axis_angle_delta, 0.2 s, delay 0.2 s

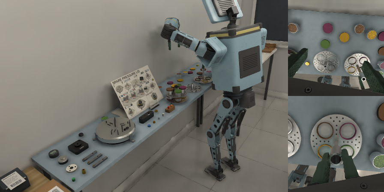R 319 -14 139, 7 4 -100, 59 -80 1, 24. L 471 200 337, 0 0 -100, 14 -99 0, 110. Base. Camera -1194 1572 895, 77 -47 -43, -55 -83 -7

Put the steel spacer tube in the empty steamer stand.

right position: 0.0 0.0 -2.3; gripper: 1.4
left position: 0.0 0.0 0.0
base: 0.0 0.0 0.0
